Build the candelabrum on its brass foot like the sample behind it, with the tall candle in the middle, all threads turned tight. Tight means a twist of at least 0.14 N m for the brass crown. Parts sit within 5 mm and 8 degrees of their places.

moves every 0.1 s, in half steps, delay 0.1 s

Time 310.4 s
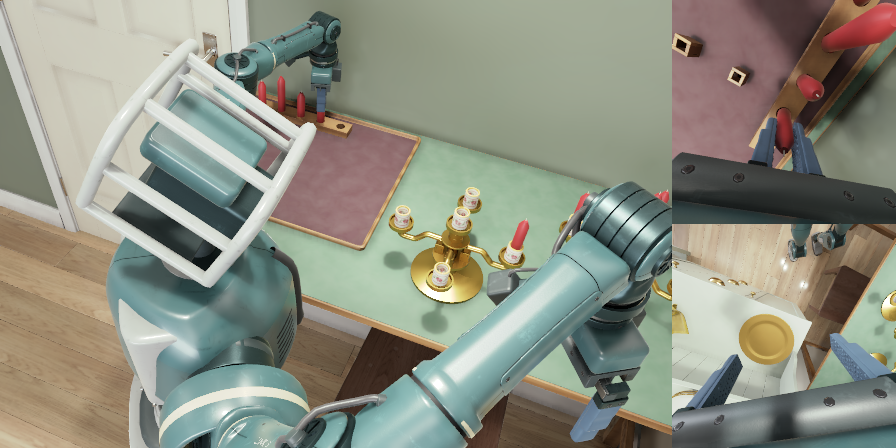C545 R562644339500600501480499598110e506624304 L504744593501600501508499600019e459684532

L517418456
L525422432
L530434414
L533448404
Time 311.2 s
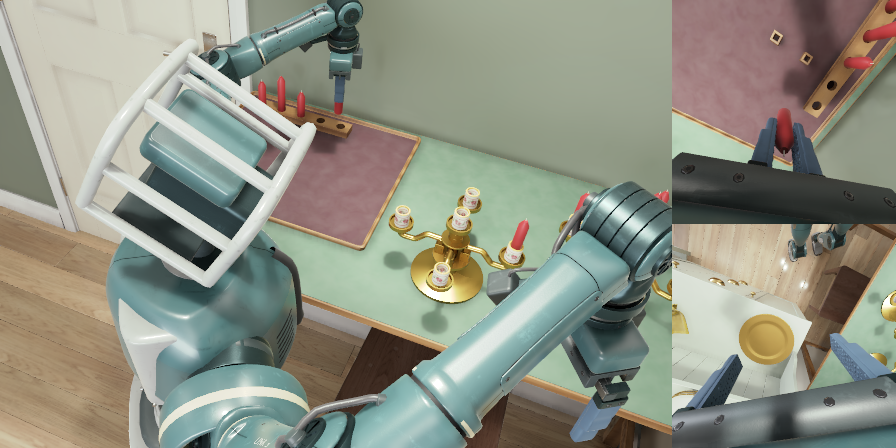C545 R562644339500600501480499598110e506624304 L514718567501600502508498600019e449684531

L540480391
L541482390
Re500502500 L541482390e527480500
L540482391
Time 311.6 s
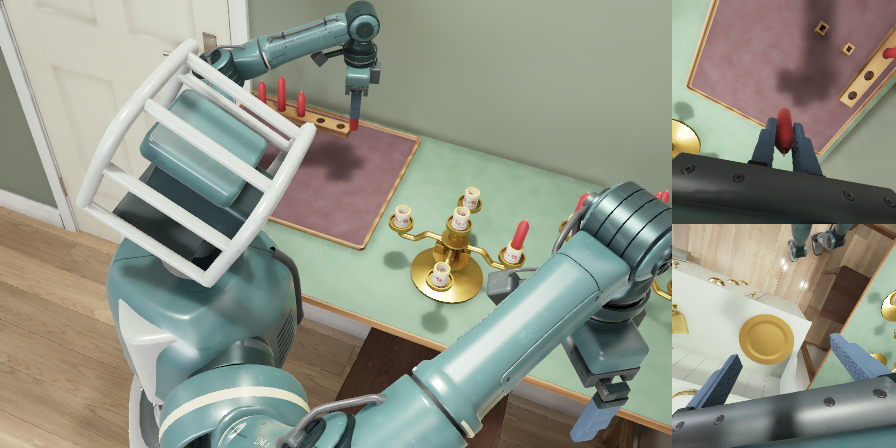C545 R562644339500600501480499598110e506624304 L522712545501600502508498600019e452682532

L540480391
L541482390
L540482391e553466491
L540482391498500499500e557460486
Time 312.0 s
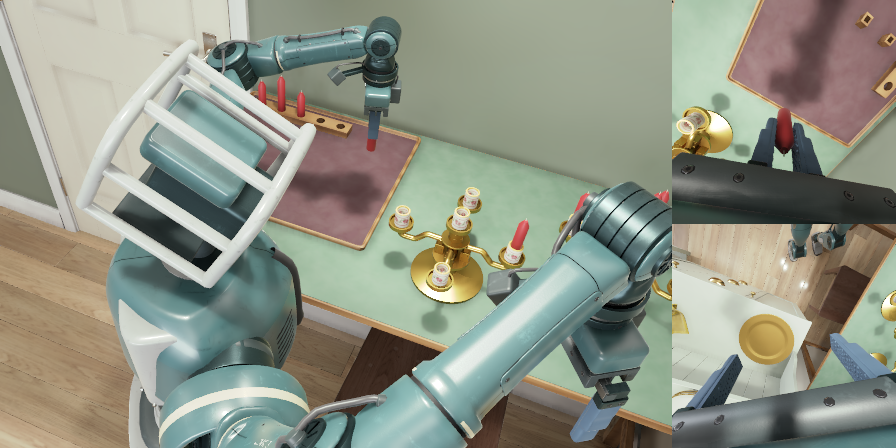C545 R562644339500600501480499598110e506624304 L531708520501600501508499600019e460677531

L538480393
L540480394
L540480394500500500500
L540480391e574456464
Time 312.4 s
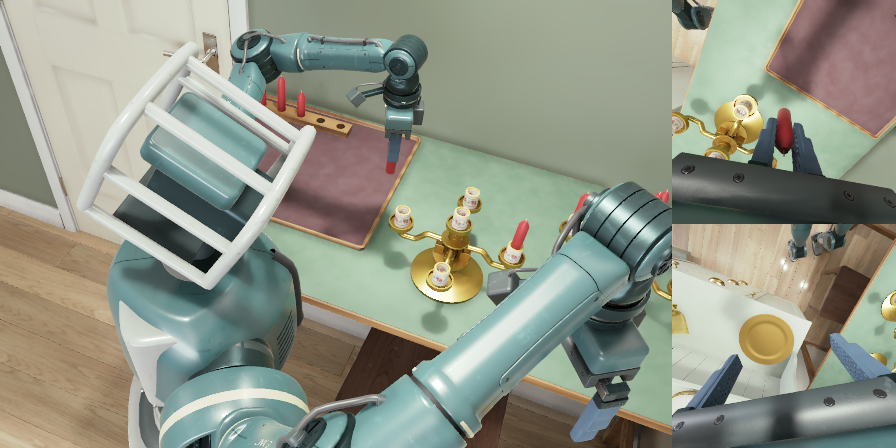C545 R562644339500600501480499598110e506625304 L539704497501600501508499600019e473669528

L538480393e574456458
L540478394e573458453
L540480394e574462445
L538482393e572466438
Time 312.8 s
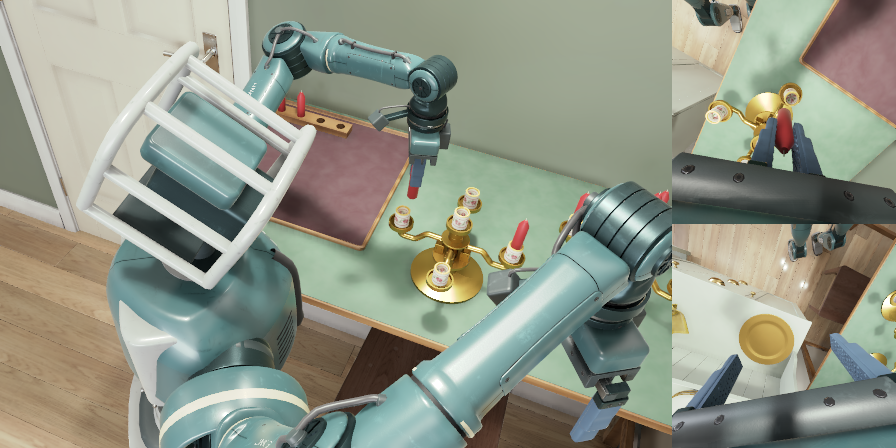C545 R562644339500600501480499598110e506625304 L547700478500600501508498600019e489660520

L537488394e568470435
L536498398
L534510410
L523522440
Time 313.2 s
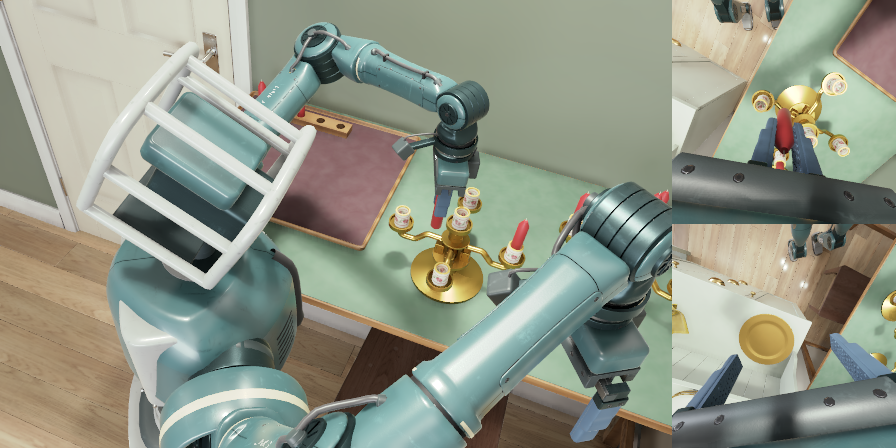C545 R562644339500600501480499598110e506625304 L555697455500600501508499600019e504654506

L512526471
L502518491
hold
hold
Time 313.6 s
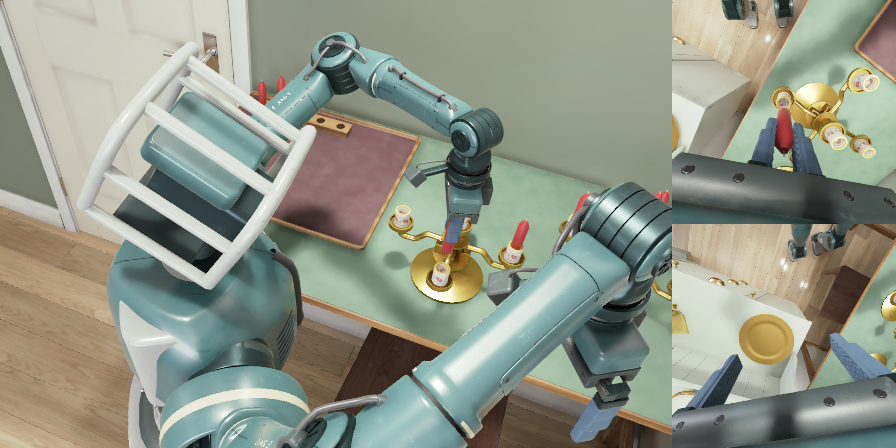C545 R562644339500600501480499598110e506625304 L559702444500600501508499600019e510655501

hold
L500508500
L500518500
L500534500
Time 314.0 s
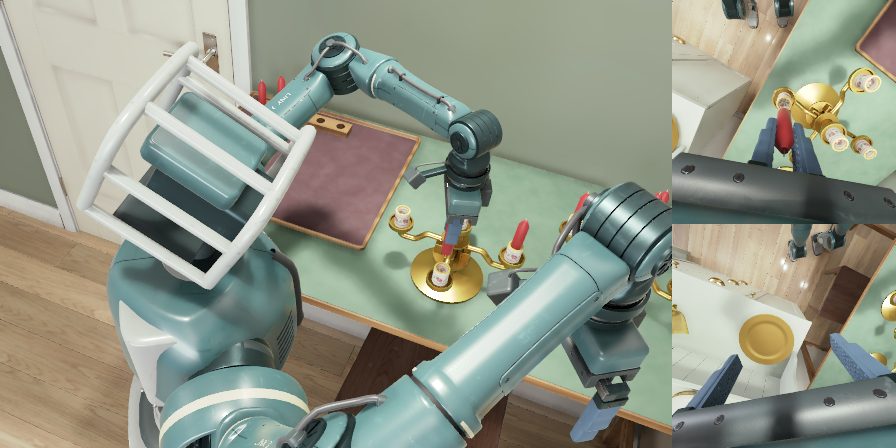C545 R562644339500600501480499598110e506625304 L559703444501600501508499600019e510655501

L500544500
L500540503e502510504
L500530503
L500520500
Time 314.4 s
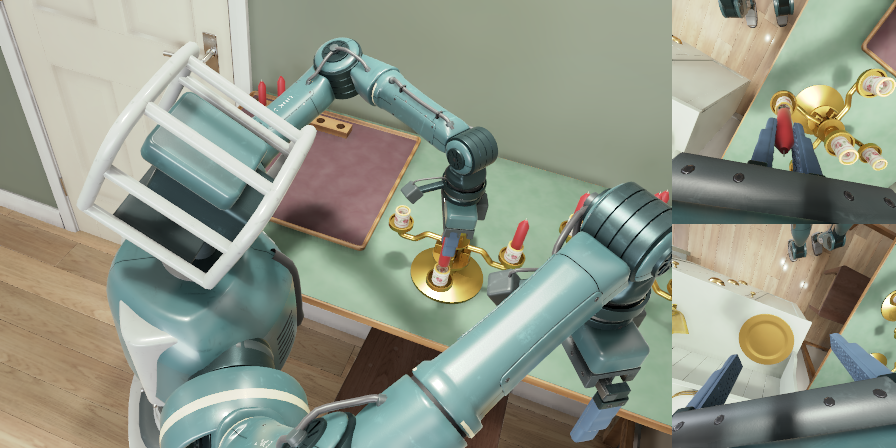C545 R562644339500600501480499598110e506625304 L559711445501600501508499600019e511658502

L500520500
L500520500
L500522500
L502520501
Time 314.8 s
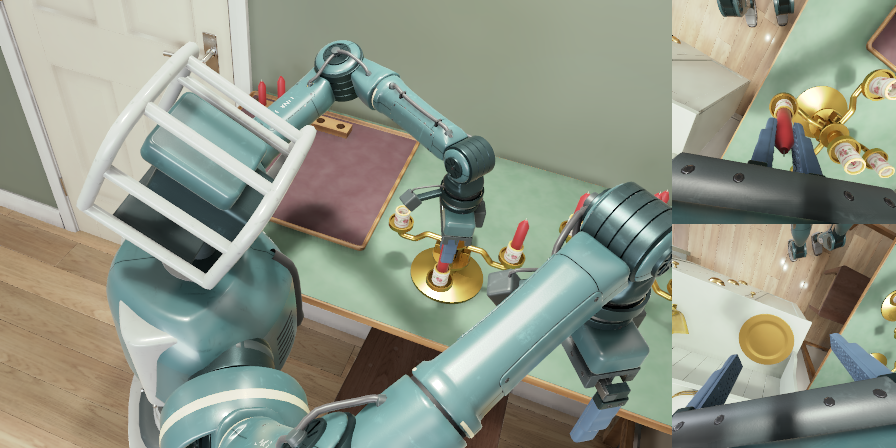C545 R562644339500600501480499598110e506625304 L559714445501600501508499600019e511659503

L500518503
hold
L500504500
hold
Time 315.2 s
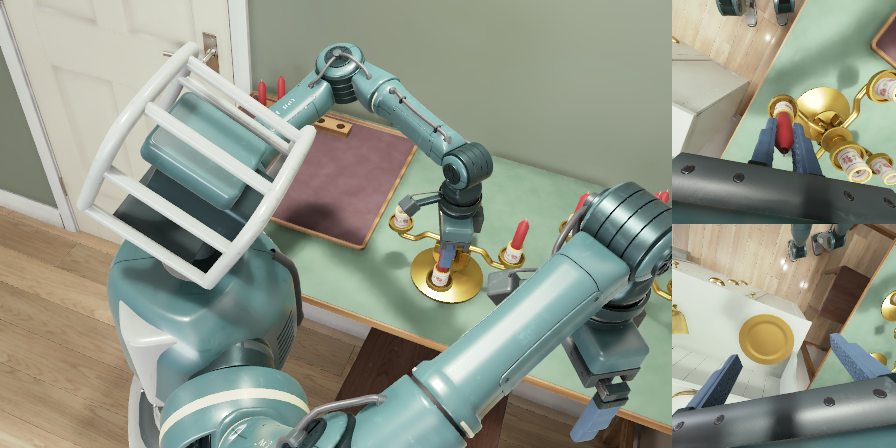C545 R562644339500600501480499598110e506625304 L559718445501600501508499600019e511661503

hold
L500500500500500500514
hold
hold
hold
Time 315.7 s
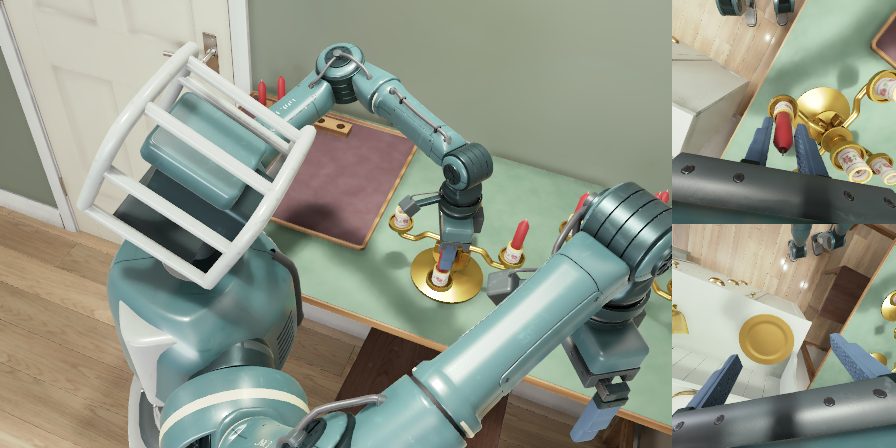C545 R562644339500600501480499598110e506625304 L559718445501600501508499600032e511661503

L500494500
L502480501
L502456501
L500428500
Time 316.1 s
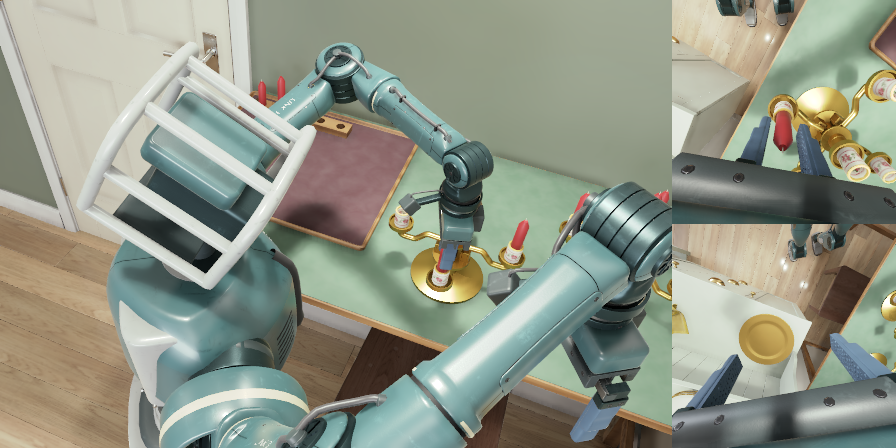C545 R562644339500600501480499598110e506625304 L559717445501600501508499600033e511661503

L491416516e477462502
L482416542
L469438571500500500503
L461464590
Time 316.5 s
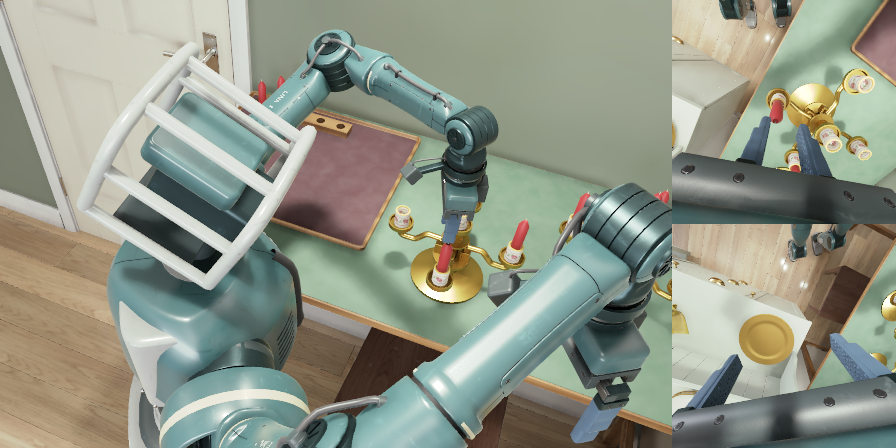C545 R562644338500600501480499598110e506625304 L557700449501600501508499600033e506654504

L457488601
L456502602
L457512601e426530557
L457518601e423532552
